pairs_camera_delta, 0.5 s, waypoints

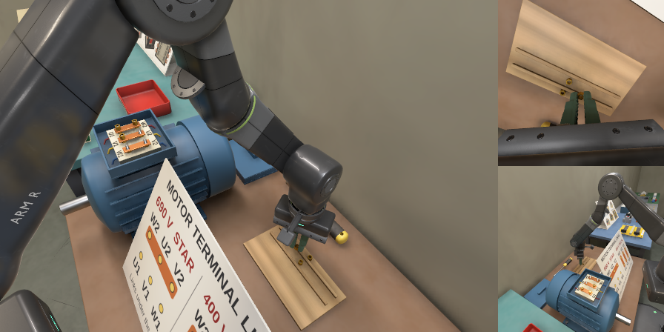R 108 172 656, -1 71 70, -89 -32 32, 9. Base. Camera 629, 1 -71 -70

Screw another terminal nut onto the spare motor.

position x=-53 y=-87 z=-44 rotation rx=+0.4 ry=-20.4 rz=-20.0 grip=-9 | base forward=+0 left=+0 turn_left=+0.0
